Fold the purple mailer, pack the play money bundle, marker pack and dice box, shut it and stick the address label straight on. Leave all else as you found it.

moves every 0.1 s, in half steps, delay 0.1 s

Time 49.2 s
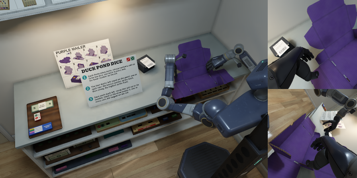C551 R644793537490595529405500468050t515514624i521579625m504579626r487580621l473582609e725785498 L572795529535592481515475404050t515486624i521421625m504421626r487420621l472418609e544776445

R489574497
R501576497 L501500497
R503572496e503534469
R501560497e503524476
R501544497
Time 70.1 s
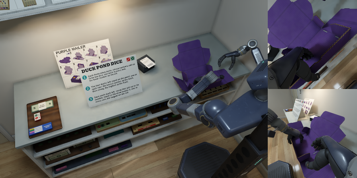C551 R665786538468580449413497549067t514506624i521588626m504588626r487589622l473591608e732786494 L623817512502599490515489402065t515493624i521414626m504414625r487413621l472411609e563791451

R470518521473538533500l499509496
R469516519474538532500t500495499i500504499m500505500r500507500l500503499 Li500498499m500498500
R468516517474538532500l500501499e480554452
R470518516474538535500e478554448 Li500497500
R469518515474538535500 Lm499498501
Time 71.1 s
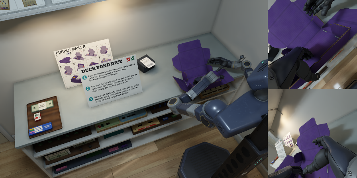C551 R648793548408521466465495593096t515490623i521604625m504604626r487604622l472602604e719813469 L623817512502599489515489402065t515493624i521414625m504413625r487413621l472411609e563791451

Lt499499500
Lt499499501
hold
hold
R496498497 Lt501500500i500500501m500499501r500503500l500501500
Lt501496499i500503500m500501500r500506500l500506500
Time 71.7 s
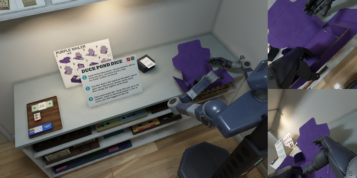C551 R648793548408521467465495594096t515490623i521604625m504604626r487604622l472602604e718813469 L623817512502599489515489402064t514493625i521414625m504413625r487413621l472411609e563791451

Lt501491499i500506500m500503500
R499500498 Lt501490500i500507500
Lt500496500i500504500m500501500
R499502498 Lt500497500i500507500m500505500r500505500l500505500
R496514497 Lt500499500i500506500m500504500
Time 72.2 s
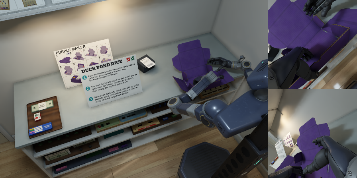C551 R648793548408521467465495594096t515490623i521604625m504604626r487604622l472602604e718813469 L623817512502599490515489402055t515486624i521415625m504416625r487419621l473417609e563791451

R492528498498502501500
R494528497 Lt500501500i500505500
R498518492500500500500 Lt500501500
R504504486 Lt500501500m500499500
R506498483 Lt500501500
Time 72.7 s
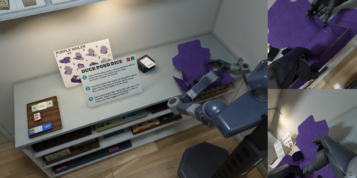C551 R647798547408520467466495594096t515490623i521604625m504604626r488606621l472602604e717814466 L623817512502599490515489402055t515487624i521415625m504419625r488423621l472422609e563791451

R506496481 Li500504500
R505496479 Lt500501500
R506498478
R506498478r498498501
R506498478r498497501
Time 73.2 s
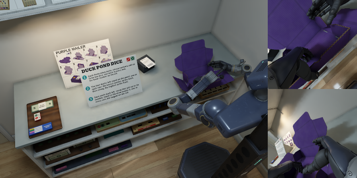C551 R648797543408521467466494594096t515490623i521604625m504604626r489606621l472602604e716816462 L623817512502599490515489402057t515489624i521415625m504419625r488423621l472422609e563791451

R506500478
R506502481r498497500
R506502481
R507502480
R507504480r498499501
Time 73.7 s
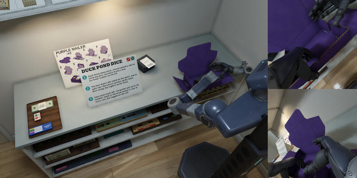C551 R650797538408521468466495594096t515490623i521604625m504604626r488604621l472602604e714818458 L623817512502599490515489402057t515489624i521415625m504419625r488423621l472422609e563791451

R504502486r498499501
hold
hold
Rt502507502i500502500m500502500r500502500l500503498
Rt504519502r500503500
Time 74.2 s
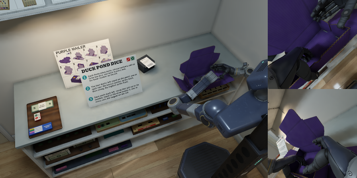C551 R651797535408521467466495594096t515490623i521604625m504604626r487604622l472602604e713819455 L623817512502599490515489402057t515489624i521415625m504419625r488423621l472422609e563791451

Rt503518501r500503500
Rt502515500
R499500498t501507499r498499500
Rr497496500
Rr497495500
